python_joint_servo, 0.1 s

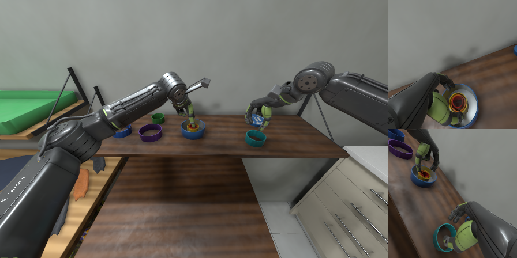R joints 108 56 -87 95 92 -71 17, 539 -242 1168, -1 0 -100, 91 42 -1, 38, tips 15 20 124, 24 73 125, 6 73 125, -10 41 66, -21 39 60. L joints 92 17 -73 78 61 -80 71, 616 6 1141, 1 -28 -96, -99 -12 2, 59, tips 15 -9 125, 24 -84 126, 7 -83 125, -10 -40 66, -22 -40 59. Torso joints 460. Base. Head 0 35. Camera 113 -1 1446, 82 0 -58, 0 -100 0
right.servo_j([1.885, 0.973, -1.526, 1.666, 1.603, -1.237, 0.294])
right.gripper.move(0.038)
right.move_thumb(0.015, 0.020, 0.124)
right.move_index(0.024, 0.073, 0.125)
right.move_middle(0.006, 0.073, 0.125)
right.move_ring(-0.010, 0.041, 0.066)
right.move_little(-0.021, 0.039, 0.060)
left.servo_j([1.614, 0.304, -1.270, 1.355, 1.061, -1.400, 1.238])
left.gripper.move(0.059)
left.move_thumb(0.015, -0.009, 0.125)
left.move_index(0.024, -0.084, 0.126)
left.move_middle(0.007, -0.083, 0.125)
left.move_ring(-0.010, -0.040, 0.066)
left.move_little(-0.022, -0.040, 0.059)
torso.move(0.460)
base.move(0.000, 0.000, 0.000)
head.move(0.001, 0.611)

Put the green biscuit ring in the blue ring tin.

right.move_middle(0.006, 0.072, 0.125)
right.move_little(-0.021, 0.039, 0.059)
left.servo_j([1.630, 0.298, -1.258, 1.339, 1.072, -1.414, 1.224])
left.gripper.move(0.060)
left.move_index(0.024, -0.085, 0.126)
left.move_middle(0.007, -0.084, 0.125)
left.move_little(-0.021, -0.040, 0.059)
head.move(0.001, 0.613)
